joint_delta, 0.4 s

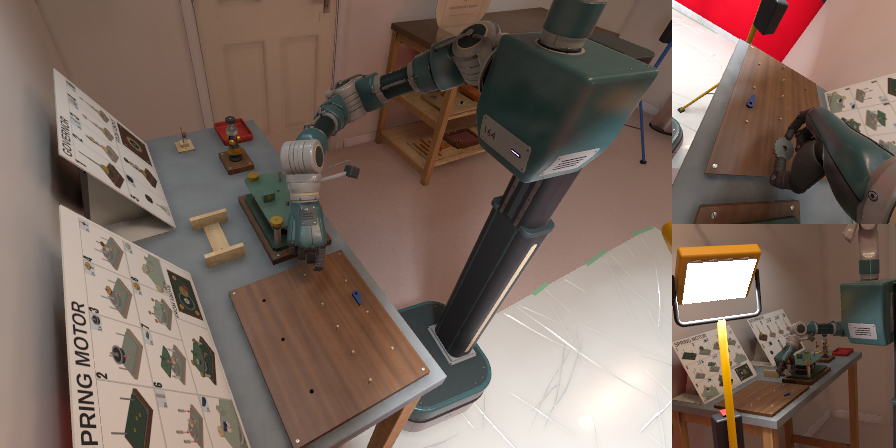R joints 46 41 -60 105 75 -63 -28, 472 -24 49, 0 0 -100, 20 98 0, 17, tips 17 24 107, 17 68 108, 6 45 63, -10 42 56, -22 42 51. Torso joints 769. Base. Camera 658 470 671, -30 -65 -70, -93 36 7

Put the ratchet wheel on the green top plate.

R533575553523605442449485t500505498i501493497m500500500r500500500l500500500
